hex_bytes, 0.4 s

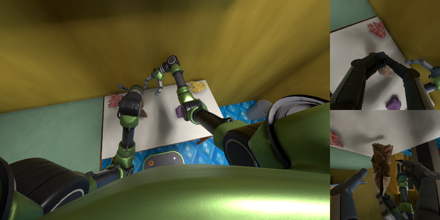R -98 637 483, -42 61 -67, 86 4 -50, 80, tips 0 -49 146, 12 47 146, -12 48 147. L -196 542 375, -41 78 47, 46 -26 85, 0, tips 0 7 145, 12 -7 147, -12 -7 146. Base. Head -11 63. Camera 853, 0 89 45, 100 0 0

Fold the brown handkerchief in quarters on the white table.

7F67D48127AB7CC7FC5D78008008008008008008008008007EB7D57F085182B782FFF800800800800800800800800800800800800800800
